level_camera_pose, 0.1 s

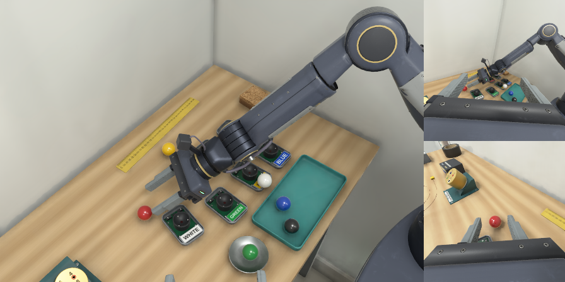R -111 747 486, -79 55 -26, -31 0 95, 54. L 13 530 210, -1 7 100, 99 -10 1, 110. Camera 812, 1 75 66, 100 -2 0
R472687371421555474469500595054 L503632303499507600599490501110

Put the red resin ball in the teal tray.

L503632303499507600600490501110
